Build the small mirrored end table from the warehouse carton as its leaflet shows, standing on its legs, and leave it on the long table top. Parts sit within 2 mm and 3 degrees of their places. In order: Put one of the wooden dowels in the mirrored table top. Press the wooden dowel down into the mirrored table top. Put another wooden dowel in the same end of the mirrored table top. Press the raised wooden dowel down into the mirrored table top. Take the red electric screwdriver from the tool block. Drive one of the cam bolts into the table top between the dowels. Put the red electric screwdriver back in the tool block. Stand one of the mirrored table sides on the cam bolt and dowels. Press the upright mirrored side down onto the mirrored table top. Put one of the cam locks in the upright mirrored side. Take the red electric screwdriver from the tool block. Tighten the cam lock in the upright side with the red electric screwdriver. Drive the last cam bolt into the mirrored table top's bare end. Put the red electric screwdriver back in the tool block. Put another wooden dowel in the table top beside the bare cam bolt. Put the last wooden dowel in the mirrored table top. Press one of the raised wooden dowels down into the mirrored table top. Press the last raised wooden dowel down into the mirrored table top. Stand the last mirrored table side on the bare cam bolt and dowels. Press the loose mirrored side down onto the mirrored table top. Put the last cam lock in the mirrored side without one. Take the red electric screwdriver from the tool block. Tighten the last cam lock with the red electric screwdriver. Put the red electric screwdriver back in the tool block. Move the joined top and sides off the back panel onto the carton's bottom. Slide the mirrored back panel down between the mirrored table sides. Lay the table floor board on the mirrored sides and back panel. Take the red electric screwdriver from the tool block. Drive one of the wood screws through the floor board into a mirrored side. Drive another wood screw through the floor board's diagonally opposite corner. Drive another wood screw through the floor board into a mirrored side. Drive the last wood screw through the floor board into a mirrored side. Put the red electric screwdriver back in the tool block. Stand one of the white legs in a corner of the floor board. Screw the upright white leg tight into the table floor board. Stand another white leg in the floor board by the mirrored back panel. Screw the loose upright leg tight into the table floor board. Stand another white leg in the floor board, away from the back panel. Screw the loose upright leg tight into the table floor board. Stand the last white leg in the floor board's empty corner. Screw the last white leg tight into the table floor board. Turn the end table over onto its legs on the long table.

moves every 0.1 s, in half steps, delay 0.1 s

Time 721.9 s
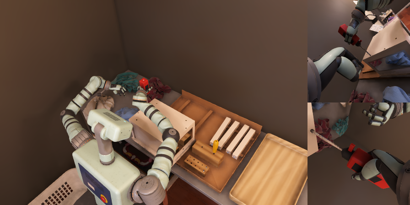C543 R467747548566528570428497569013t507520605i518551600m504540597e498745444 L423766553547588496412547508000t518463567i515460604m505463562e339762507

hold
hold
hold
hold
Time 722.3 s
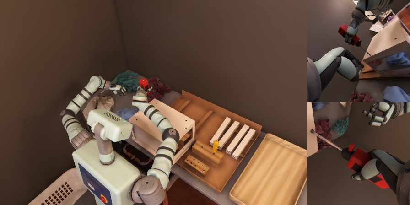C543 R466747548566528570428497569013t507520605i518551600m504540597e498745444 L423766552547588496412547508000t518463567i515460604m505463562e339762507

hold
R504522502
hold
hold
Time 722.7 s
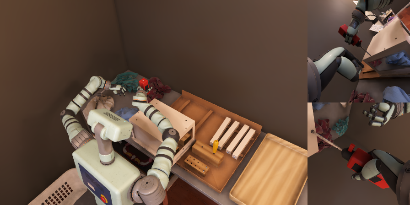C543 R466747548566528570428497569013t507520605i518551600m504540597e498745444 L423765552547588496412547508000t518463567i515460604m505463562e339762507

hold
R506520501
hold
hold
